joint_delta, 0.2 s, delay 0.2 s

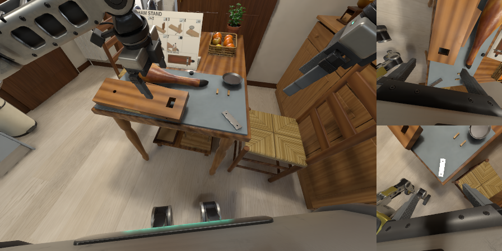R joints 143 81 -119 122 109 -86 0, 365 -296 1050, 25 23 -94, 67 -74 0, 110. L joints 89 28 -73 102 80 -95 -40, 471 61 999, 25 -13 -96, 89 -35 28, 110. Torso joints 363. Base. Head -5 53. Camera 114 -7 1228, 60 -5 -80, -9 -100 0

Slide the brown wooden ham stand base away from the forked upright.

L485501491502484513500500
